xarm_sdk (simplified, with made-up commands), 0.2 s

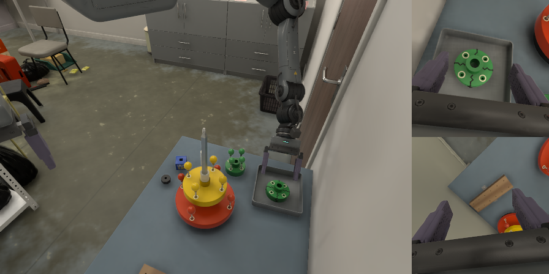R 376 -380 1149, 0 0 -100, 0 100 0, 94. L 505 217 822, 44 -61 -65, -81 -59 0, 94. Base. Camera 744 -276 1429, -59 45 -67, 61 79 -1
right.set_servo_cartesian([376.4, -379.8, 1149.1, 179.9, 0.0, 180.0])
right.set_gripper_position(850)
left.set_servo_cartesian([505.4, 216.8, 822.4, -179.8, -49.1, -54.2])
left.set_gripper_position(850)
base.move(0.0, 0.0, 0.0)

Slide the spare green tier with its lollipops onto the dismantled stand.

right.set_servo_cartesian([375.9, -379.9, 1149.0, 180.0, 0.0, 180.0])
left.set_servo_cartesian([465.1, 215.8, 853.3, -180.2, -50.2, -50.4])
base.move(-0.3, 0.0, 0.0)
